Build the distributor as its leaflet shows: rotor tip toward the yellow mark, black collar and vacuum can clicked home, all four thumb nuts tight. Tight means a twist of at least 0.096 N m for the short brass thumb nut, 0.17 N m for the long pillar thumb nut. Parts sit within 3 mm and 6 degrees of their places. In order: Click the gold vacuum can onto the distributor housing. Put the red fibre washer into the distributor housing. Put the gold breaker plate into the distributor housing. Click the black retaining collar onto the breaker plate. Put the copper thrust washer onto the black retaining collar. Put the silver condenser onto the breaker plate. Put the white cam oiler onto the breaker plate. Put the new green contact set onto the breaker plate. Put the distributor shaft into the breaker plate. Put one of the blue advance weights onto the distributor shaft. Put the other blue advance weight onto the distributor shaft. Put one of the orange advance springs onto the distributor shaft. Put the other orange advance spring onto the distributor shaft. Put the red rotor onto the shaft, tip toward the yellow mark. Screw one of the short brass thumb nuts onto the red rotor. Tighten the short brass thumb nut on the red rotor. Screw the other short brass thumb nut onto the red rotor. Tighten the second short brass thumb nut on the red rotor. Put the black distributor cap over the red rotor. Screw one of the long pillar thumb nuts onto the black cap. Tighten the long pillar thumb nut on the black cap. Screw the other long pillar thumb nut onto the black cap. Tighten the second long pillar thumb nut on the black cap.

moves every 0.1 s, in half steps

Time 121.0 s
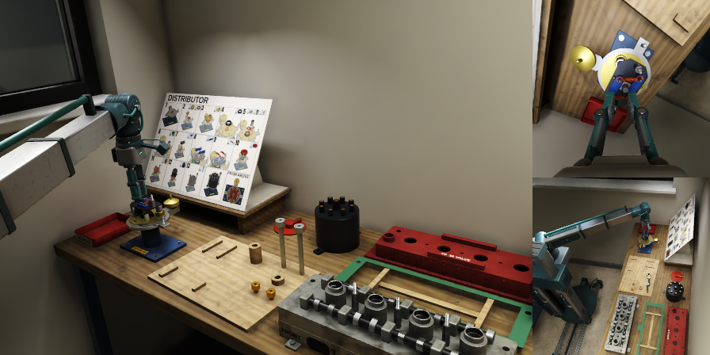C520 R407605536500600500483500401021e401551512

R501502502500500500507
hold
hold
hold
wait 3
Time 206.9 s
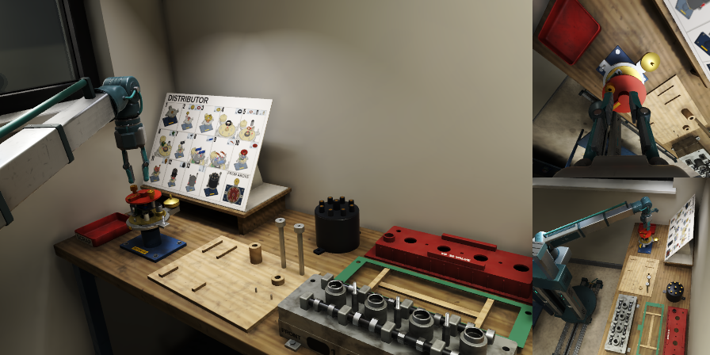C520 R410594538500600500599500514026e402542514

R640476478498502501503
R650490477
R655498476500502500504
R655504476
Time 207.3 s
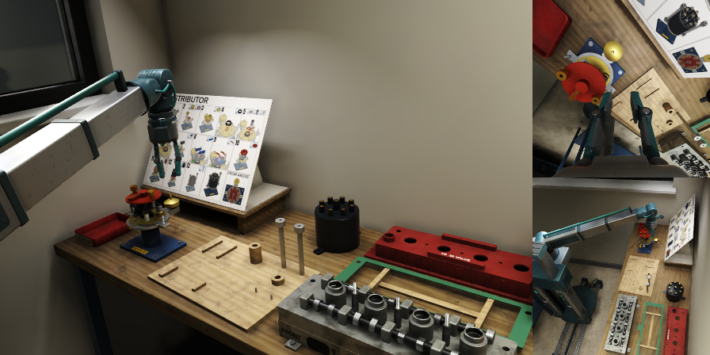C520 R434592535500600500599500513030e422539512

R655508476
R655512476
R655514476500500500503
R655516476
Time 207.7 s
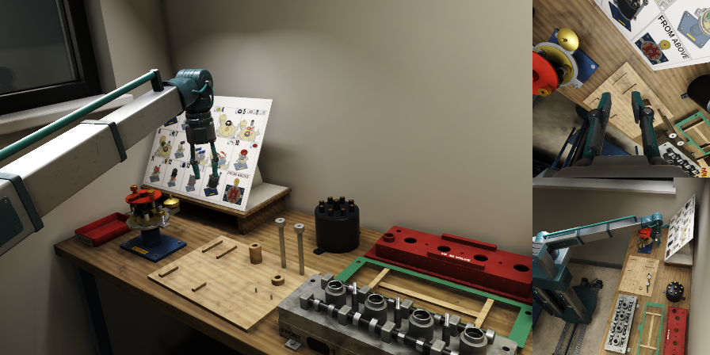C520 R457593531500600500599500513033e444541509

R655518476500502500500
R655520476
R655522476
R653522474
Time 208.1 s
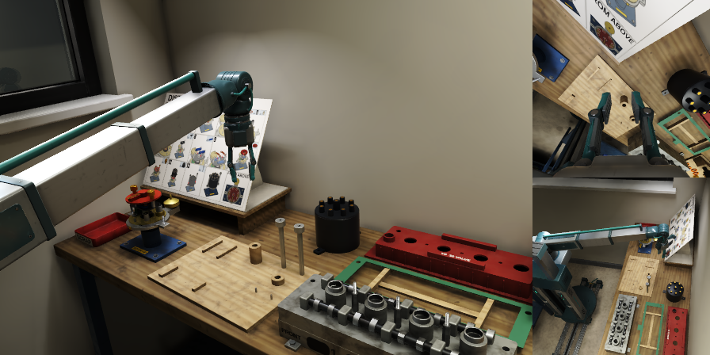C520 R482596527499600500599501513033e466543507

R652522476
R652524476
R652526476499502498500
R653528477
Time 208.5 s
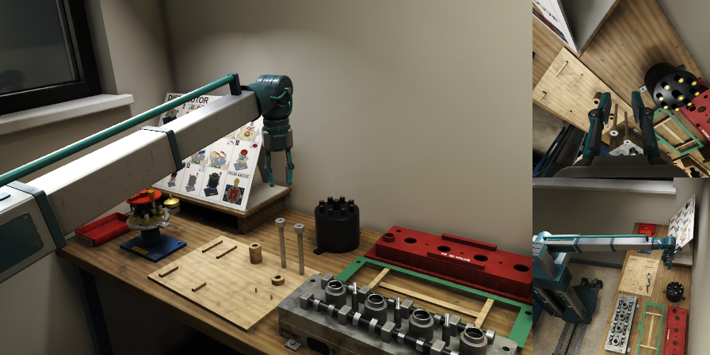C520 R505600523499600500599501512033e487546504

R653530477
R650530477
R642532477
R616528481
